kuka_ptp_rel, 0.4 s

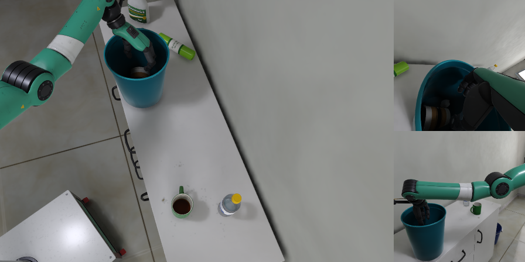R joints -26 63 33 -36 -102 88, 802 225 220, -9 -1 -100, 36 -93 -2, 67, tips 21 14 154, 30 101 155, 6 102 154. Camera 434 -419 1161, 33 26 -91, 75 -65 9

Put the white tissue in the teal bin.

PTP_REL {A1 -0.29, A2 5.54, A3 1.99, A4 -2.59, A5 -6.23, A6 -13.63}
GRIP(113.8)
SET_thumb({thumb_x 0.4, thumb_y -17.9, thumb_z -0.3})
SET_index({index_x 0.1, index_y 18.4, index_z 0.8})
SET_middle({middle_x -0.1, middle_y 21.0, middle_z 0.2})
